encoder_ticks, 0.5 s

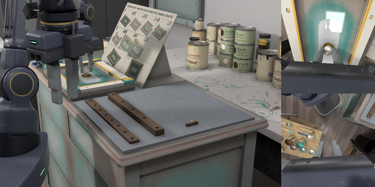R joints -12 2 13 92 -19 95 55, 353 -184 237, -1 0 -100, 50 86 -1, 26. L joints 42 2 -31 98 -5 60 -126, 163 584 51, 1 0 -100, 82 57 1, 27. Torso joints 572. Base. Camera 587 -814 480, -14 93 -35, 99 14 -1
1911,2070,2198,3089,1836,3134,2676,26,2522,2076,1694,3166,1991,2735,615,27,572,0,0,2048

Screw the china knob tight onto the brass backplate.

1911,2070,2198,3089,1836,3135,2676,26,2520,2072,1694,3170,1988,2729,639,37,572,0,0,2048
